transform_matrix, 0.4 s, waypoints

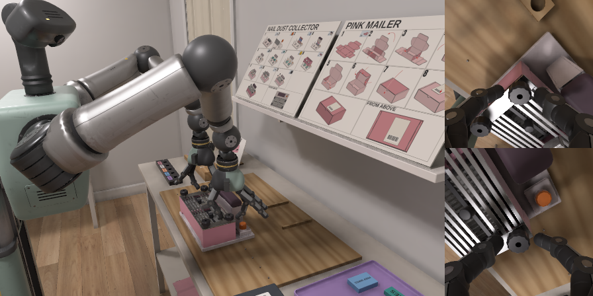R 484 -119 108, 0 1 -100, 89 -45 0, 34, tips 0 -27 145, 23 102 129, 0 25 147, -23 102 129. L 483 97 108, 0 0 -100, 64 -77 0, 33, tips 0 27 145, 23 -102 130, 0 -24 147, -23 -97 134. Base. Camera 145 -936 614, 35 88 -32, 92 -39 -4
right matrix: 0.453 0.891 0.002 0.484 0.891 -0.453 0.012 -0.119 0.012 -0.004 -1.000 0.108; gripper: 0.034; thumb: 0.000 -0.027 0.145; index: 0.023 0.102 0.129; middle: 0.000 0.025 0.147; ring: -0.023 0.102 0.129
left matrix: 0.766 0.643 0.003 0.483 0.643 -0.766 0.002 0.097 0.004 0.000 -1.000 0.108; gripper: 0.033; thumb: 0.000 0.027 0.145; index: 0.023 -0.102 0.130; middle: 0.000 -0.024 0.147; ring: -0.023 -0.097 0.134
base: 0.000 0.000 0.000

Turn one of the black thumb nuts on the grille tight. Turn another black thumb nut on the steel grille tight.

right matrix: 0.458 0.889 0.001 0.484 0.889 -0.458 0.012 -0.119 0.011 -0.004 -1.000 0.108; gripper: 0.023; thumb: 0.000 -0.021 0.145; index: 0.023 0.103 0.129; middle: 0.000 0.020 0.147; ring: -0.023 0.102 0.130
left matrix: 0.768 0.640 0.003 0.484 0.640 -0.768 0.002 0.098 0.004 0.000 -1.000 0.108; gripper: 0.023; thumb: 0.000 0.021 0.145; index: 0.023 -0.103 0.128; middle: 0.000 -0.019 0.147; ring: -0.023 -0.102 0.129
